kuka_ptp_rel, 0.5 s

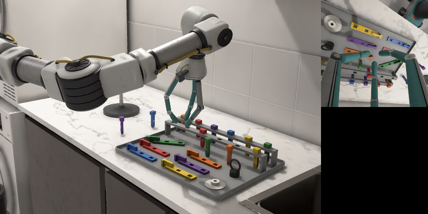R joints 68 85 -49 80 -82 105 91, 445 -529 153, 3 22 -98, 6 97 22, 26, tips 0 -19 200, 17 10 200, -17 10 200. Torso joints 350. Base. Camera -357 -1445 588, 59 75 -31, 79 -62 0

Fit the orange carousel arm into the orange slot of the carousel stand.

PTP_REL {A1 14.13, A2 -7.96, A3 -9.95, A4 -2.81, A5 -7.89, A6 4.81, A7 -1.61}
GRIP(25.7)
SET_torso({t1 1.4})
